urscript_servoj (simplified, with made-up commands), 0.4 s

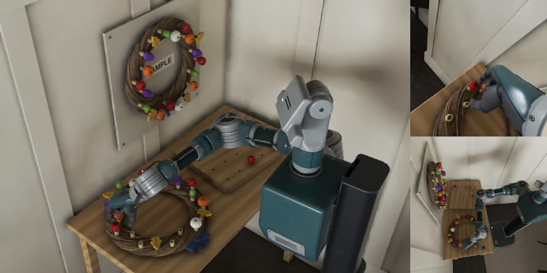R joints 74 10 -91 88 38 -70 73, 571 150 105, 2 2 -100, 97 25 3, 28, tips 15 17 124, 15 77 125, 7 44 73, -9 39 63, -21 39 58. Torso joints 654. Base. Camera -247 903 1317, 43 -65 -62, -83 -56 0
servoj([1.2978, 0.1712, -1.5955, 1.5351, 0.6657, -1.2214, 1.2661])
rq_move(181)
set_thumb([0.015, 0.017, 0.124])
set_index([0.015, 0.077, 0.125])
set_middle([0.007, 0.044, 0.073])
set_ring([-0.009, 0.039, 0.063])
set_little([-0.021, 0.039, 0.058])
set_torso([0.654])
set_base([0.000, 0.000, 0.0000])

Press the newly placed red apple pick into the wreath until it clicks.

servoj([1.2823, 0.1737, -1.6258, 1.5373, 0.6452, -1.2032, 1.2928])
set_index([0.015, 0.076, 0.125])
set_middle([0.007, 0.043, 0.074])
set_ring([-0.009, 0.039, 0.065])
set_little([-0.021, 0.039, 0.059])
set_base([0.000, 0.000, 0.0001])
